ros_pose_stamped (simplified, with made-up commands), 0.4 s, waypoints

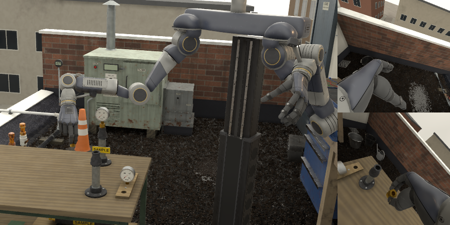R 522 -437 209, 0 0 -100, 63 77 0, 17, tips 15 31 124, 23 62 125, 7 63 125, -10 43 56, -22 42 51. L 422 344 488, 50 -56 -66, -60 -78 20, 96, tips 15 12 123, 21 -106 124, 4 -106 125, -13 -107 122, -28 -104 102. Base. Camera 1568 770 803, -78 -55 -28, -59 81 5
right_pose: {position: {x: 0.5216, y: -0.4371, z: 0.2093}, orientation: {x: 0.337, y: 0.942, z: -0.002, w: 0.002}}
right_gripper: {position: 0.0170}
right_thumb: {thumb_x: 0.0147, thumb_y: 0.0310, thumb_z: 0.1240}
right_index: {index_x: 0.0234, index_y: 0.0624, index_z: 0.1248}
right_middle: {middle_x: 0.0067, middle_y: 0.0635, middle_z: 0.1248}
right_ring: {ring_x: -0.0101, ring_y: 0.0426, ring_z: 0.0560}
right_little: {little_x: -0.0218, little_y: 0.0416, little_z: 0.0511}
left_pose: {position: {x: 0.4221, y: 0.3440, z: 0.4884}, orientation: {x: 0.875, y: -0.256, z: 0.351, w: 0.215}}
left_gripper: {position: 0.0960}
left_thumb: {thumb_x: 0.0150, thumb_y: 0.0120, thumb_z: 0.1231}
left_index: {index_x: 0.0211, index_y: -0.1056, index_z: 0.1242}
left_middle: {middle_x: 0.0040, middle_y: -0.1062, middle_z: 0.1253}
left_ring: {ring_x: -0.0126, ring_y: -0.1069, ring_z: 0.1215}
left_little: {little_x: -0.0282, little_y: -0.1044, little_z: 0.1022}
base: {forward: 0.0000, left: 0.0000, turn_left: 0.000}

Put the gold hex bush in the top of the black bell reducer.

right_pose: {position: {x: 0.5102, y: -0.3792, z: 0.2277}, orientation: {x: 0.119, y: 0.993, z: -0.002, w: 0.001}}
right_gripper: {position: 0.0015}
right_thumb: {thumb_x: 0.0169, thumb_y: 0.0523, thumb_z: 0.1161}
right_index: {index_x: 0.0218, index_y: 0.0523, index_z: 0.1213}
right_middle: {middle_x: 0.0062, middle_y: 0.0526, middle_z: 0.1200}
right_ring: {ring_x: -0.0106, ring_y: 0.0422, ring_z: 0.0564}
right_little: {little_x: -0.0213, little_y: 0.0412, little_z: 0.0514}
left_pose: {position: {x: 0.4220, y: 0.3441, z: 0.4885}, orientation: {x: 0.875, y: -0.255, z: 0.351, w: 0.216}}
base: {forward: -0.0001, left: 0.0000, turn_left: 0.000}
